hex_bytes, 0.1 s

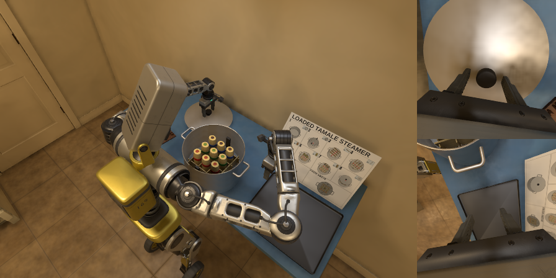R 240 854 532, 0 100 0, 66 0 75, 58. L -17 1056 1093, 0 100 0, -66 0 -75, 70. Base. Camera 1109, -1 77 64, 100 2 0

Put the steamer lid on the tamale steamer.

8008008008008008007978038018098008008005D8800800800
